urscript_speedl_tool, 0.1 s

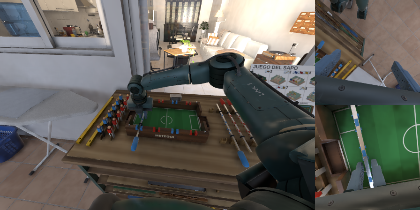R -76 415 442, 2 98 20, 99 0 -11, 18. L -303 89 47, 0 100 0, -93 0 -38, 110. Base. Head -22 38. Camera 483, 0 61 79, 100 0 0

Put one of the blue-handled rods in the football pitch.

speedl(in_tool([0.000, 0.000, 0.000, 0.00, 0.00, 0.00]), a=5) # right
rq_move(195) # right
speedl(in_tool([0.000, 0.000, 0.000, 0.00, 0.00, 0.00]), a=5) # left
rq_move(0) # left
set_base([0.000, 0.000, 0.00])
set_head([0.00, 0.00])
